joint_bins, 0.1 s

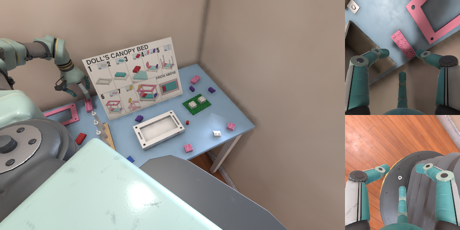R joints -9 14 -50 30 -142 49 94, -93 -237 426, -54 12 -84, 23 97 -1, 60, tips 0 -38 147, 33 19 147, -33 19 147. L joints 83 86 -115 62 -94 74 93, 299 723 879, 0 -1 -100, -79 61 0, 63, tips 0 39 146, 34 -19 147, -34 -20 147. Torso joints 433. Base. Head 34 54. Camera 83 44 1459, 49 33 -81, 56 -83 0

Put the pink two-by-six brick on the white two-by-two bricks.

128 128 128 128 128 128 128 108 128 128 128 128 128 128 128 128 128 130 125 120 125 137 123 129 112 128 128 128 128 128 128 128 128 128 128 128 128 128 128 128
